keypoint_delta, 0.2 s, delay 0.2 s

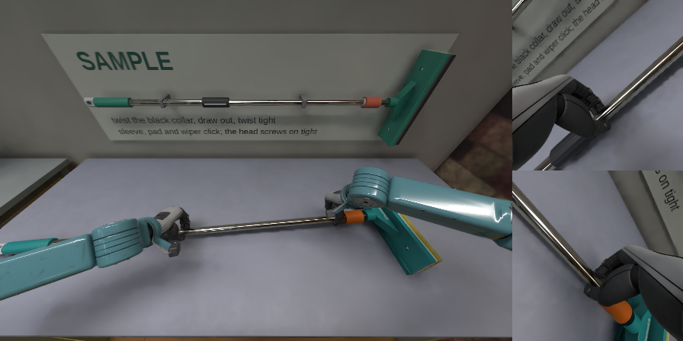R 253 480 306, 20 96 -22, -9 24 97, 9, tips 21 38 123, 21 61 125, 4 63 125. L -224 488 271, 7 99 9, 1 8 -100, 19, tips 15 -31 124, 21 -65 126, 6 -65 126. Base. Head 0 41. Camera 532, 0 66 75, 100 0 0

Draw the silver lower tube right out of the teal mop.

R502497501500502508501498491t498516494i499485495m500493497 L497499500500501504500501495t500498499i500504499m499502499 B500500500
